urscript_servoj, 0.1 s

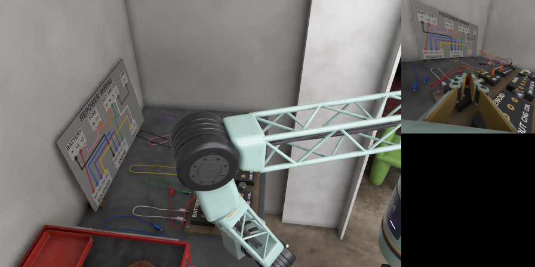R joints -21 84 124 63 -90 26, 701 -68 72, 69 -69 -22, -71 -71 0, 13. Torso joints 332. Base. Camera 528 738 1027, 17 -77 -61, -98 -18 -6
servoj([-0.3620, 1.4667, 2.1650, 1.0980, -1.5641, 0.4456])
rq_move(236)
set_torso([0.332])
set_base([0.000, 0.000, 0.0000])

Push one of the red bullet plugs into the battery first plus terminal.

servoj([-0.3608, 1.4747, 2.1580, 1.0939, -1.5630, 0.4458])
rq_move(255)
set_base([0.000, 0.000, -0.0002])
